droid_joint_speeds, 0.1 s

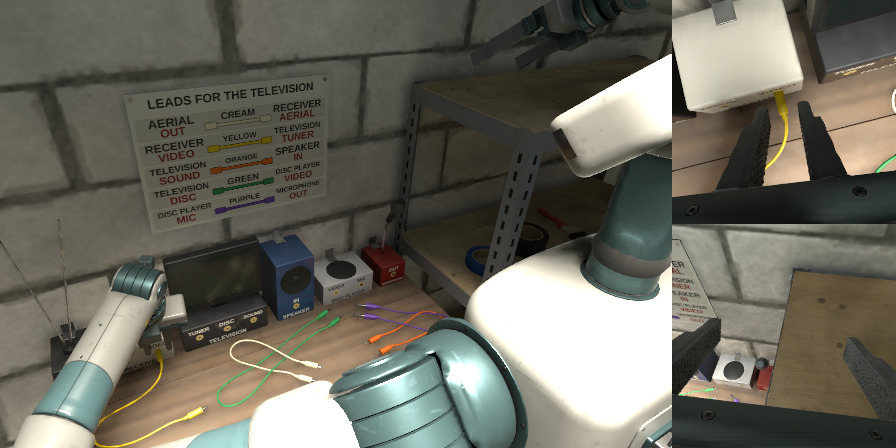R joints 3 126 33 120 105 -53 -127, 551 -329 621, 79 14 -59, 7 -99 -14, 128. L joints 40 55 -39 107 -126 81 29, 651 389 85, 41 -5 -91, -13 -99 0, 30. Torso joints 812. Base. Camera -127 425 817, 74 -43 -52, -48 -87 3

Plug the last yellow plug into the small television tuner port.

[0.00, 0.00, 0.00, 0.00, 0.00, 0.00, 0.00, 0.00, -0.13, 0.23, 0.02, 0.10, 0.38, -0.25, -0.72, 0.77, 0.000, 0.000, 0.000, 0.00]
